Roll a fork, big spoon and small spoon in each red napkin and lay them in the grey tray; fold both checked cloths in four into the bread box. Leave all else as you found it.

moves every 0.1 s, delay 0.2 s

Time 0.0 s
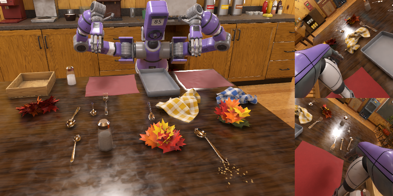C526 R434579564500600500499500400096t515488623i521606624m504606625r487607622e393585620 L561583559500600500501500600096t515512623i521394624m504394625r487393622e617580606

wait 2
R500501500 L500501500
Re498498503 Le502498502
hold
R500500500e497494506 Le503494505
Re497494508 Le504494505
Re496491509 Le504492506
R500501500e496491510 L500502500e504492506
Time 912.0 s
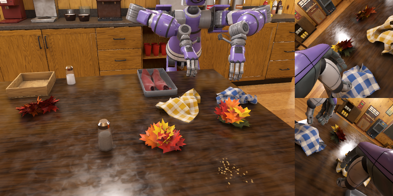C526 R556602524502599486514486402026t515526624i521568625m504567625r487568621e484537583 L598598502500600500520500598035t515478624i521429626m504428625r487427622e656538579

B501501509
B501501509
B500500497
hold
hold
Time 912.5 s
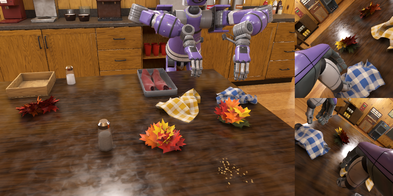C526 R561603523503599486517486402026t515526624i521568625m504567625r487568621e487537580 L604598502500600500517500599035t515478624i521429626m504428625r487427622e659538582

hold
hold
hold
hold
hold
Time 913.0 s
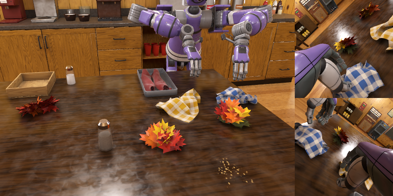C526 R559602523502599486516486402026t515526624i521568625m504567625r487568621e486537581 L602598502500600500518500598035t515478624i521429626m504428625r487427622e658538581

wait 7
B500500499
B499500495
B499499492
B499499491
B499499494
R501501499t500502500i500501500r500499500 L501500500t500497500i500502500m500501500r500503500 B500501503
R504502499t501506499i500498500m500498500 L504500501500501500500t501493499i500504499m500502499
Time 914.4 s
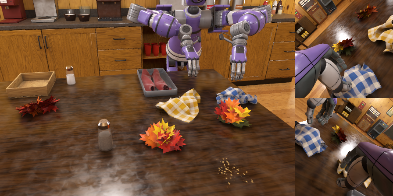C526 R556602524502599486514486402026t515526624i521568625m504567625r487568621e484537583 L599597502500600500520500598035t515478624i521429626m504428625r487427622e656538579

R510504497500499500500t500501500i500501500m500499500 L508500501500502500500t500497500i500502500m500501500
R514506496t501505499i500497500m500498500 L510500502500503500500t500501500i500499500m500501500
R517508495499498500500t500498500i500499500m500501500 L513500503500504500500i500499500
R521509494499497500500 L518500504500505500500t500502500i500499500
R523510493m500501500 L520501504500505500500
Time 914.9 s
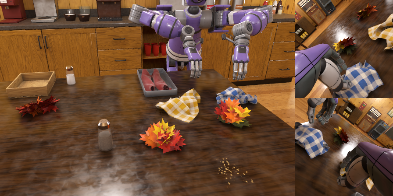C526 R560604523502599486515486402022t515529624i521567625m504566625r487567621e488538581 L602597502500600500521500598028t515474624i521431625m504430625r487430622e659539581

R523510493499498500500e521504490 L519500504500505500500
R524511493499498500500 L518500504500505500500
R524510493499497499500 L519500504500506500500
R524511493499497499500 L519500504501506500500
R523511493498498500500 L519500504501505500500e512501509
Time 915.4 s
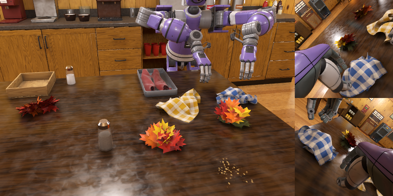C526 R572609519503599485520485403024t515528624i521566625m504567625r487567621e498541575 L612597504500600499531500595031t515476624i521430625m504430625r487430622e667540586

R523511493499498500500 L518500504500505500500e511500509
R521510493499498500500 L517500504500505500500
R518510494499498500500 L514501503500504500500
R514511494 L511501502500504500500
R510511494 L507501501500503500500
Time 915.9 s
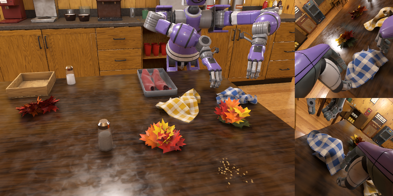C526 R584615515504599484524483404024t515528624i521566625m504567625r487567621e509546571 L622597506500600500540500592031t515476624i521430625m504430625r487430622e673542590

R507511495500499499500 L504501501500503500500
R505510496e506505499 L502501500500503500500
R503509496e506504499 L502501500
R503508497e506504499 L502501500501501500500
R502508497
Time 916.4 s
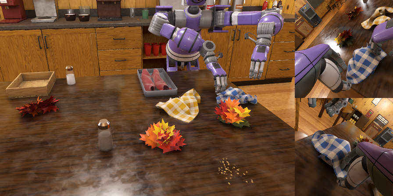C526 R589621512505599484525483405024t515528624i521566625m504567625r487567621e515551570 L625598507500600500546500589031t515476624i521430625m504430625r487430622e675543592

R501506498 L500500500500501500500
R501505498
R501503499
R500502500
R500502500
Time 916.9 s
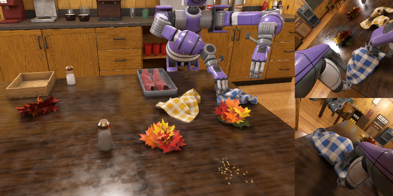C526 R591624511505598483525483405024t515528624i521566625m504567625r487567621e517553570 L626598507500600500547500588031t515476624i521430625m504430625r487430622e675544592

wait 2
R500500500t500499501
hold
R500501500t500498501i500501500m500501500r500501500
R500502500
hold
R500503500t500497500
Rt500501500i500501500r500496500
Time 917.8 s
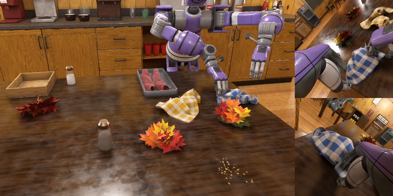C526 R591625511505598483525483405024t515528624i521567625m504568625r487568621e517554570 L626598507500600500547500588031t515476624i521430625m504430625r487430622e675544592

Rt500506499i500498500m500498500r500495500
Rt501511497i500495499m500497499
Rt502517495i500492498m500495498
R500502499t502516495i500492498m500495499r500498500
Rt501510497
Rt498488504i500505502m500501501r500501500
